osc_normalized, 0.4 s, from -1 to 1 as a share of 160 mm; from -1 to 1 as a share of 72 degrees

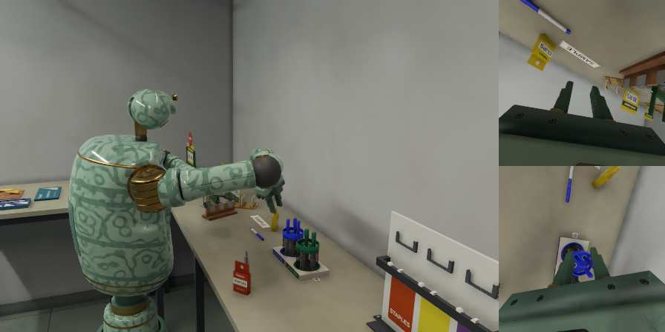R 542 -13 1037, 35 19 -92, 82 41 40, 31. L 475 288 982, 79 24 -57, -38 91 -16, 33. Base. Camera -71 -1351 1540, 34 91 -23, 94 -35 1

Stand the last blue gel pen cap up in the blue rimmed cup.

[0.005, 0.427, -0.210, 0.142, 0.146, -0.096, 0.44, -0.137, 0.584, -0.061, -0.027, 0.058, 0.132, 0.40, 0.000, 0.000, 0.000]
